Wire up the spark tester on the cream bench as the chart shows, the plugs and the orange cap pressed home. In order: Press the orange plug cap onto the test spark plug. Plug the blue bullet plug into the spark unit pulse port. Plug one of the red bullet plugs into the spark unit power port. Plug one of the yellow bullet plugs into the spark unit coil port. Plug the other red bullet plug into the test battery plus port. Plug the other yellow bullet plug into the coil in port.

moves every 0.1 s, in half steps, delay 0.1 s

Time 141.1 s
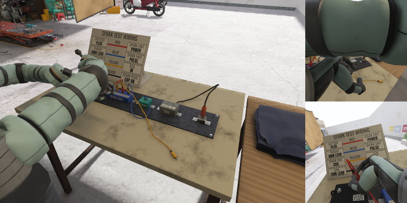C535 R423604481441555559572502570000t516530590i515547591m505538553e456564370 L460597397567548443435501424016t514481591i514440592m505463562e353594439

Rt500508496i502491494
hold
Rm500500501
R503498492
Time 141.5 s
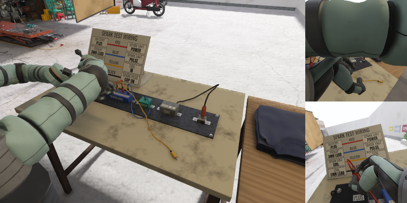C535 R423604481441555559572501570001t515529590i515547591m505538552e456564370 L460597397567548443435501424016t514481591i514440592m505463562e353593439

R505498491
hold
hold
hold
hold
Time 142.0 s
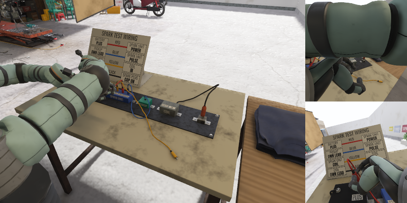C535 R423604480441555559572501570001t515529590i516547591m505538553e457564369 L460597397567548443435501424016t514481591i514440592m505463562e353593439

Re488484503
Re479470504
Rt500510496i502490494e476470504
R496500495t500509496i502491494
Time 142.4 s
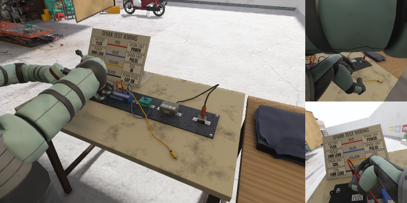C535 R423604480441555559572501570001t515529590i516547591m505538553e454559370 L460597397567548443435501424016t514481591i514440592m505463562e353593439

R497504498
R497510498t501509496
R495510496
R495506496502500501500
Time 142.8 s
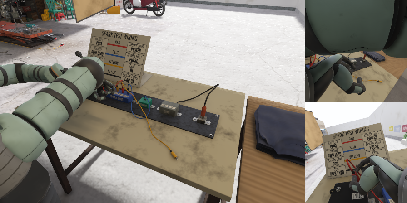C535 R423606480441555559572501570001t514529590i517547591m505538553e453560370 L460597397567548443435501424016t514481591i514440592m505463562e353593439

hold
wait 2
R501498496
Re489494504
Re484486505
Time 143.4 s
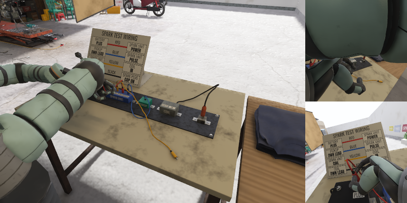C535 R422607481441554560572501570001t514529590i517547591m505538553e453562370 L460597397567548443435501424016t514481591i514440592m505463562e353593439

hold
R499498494
R501500496
hold
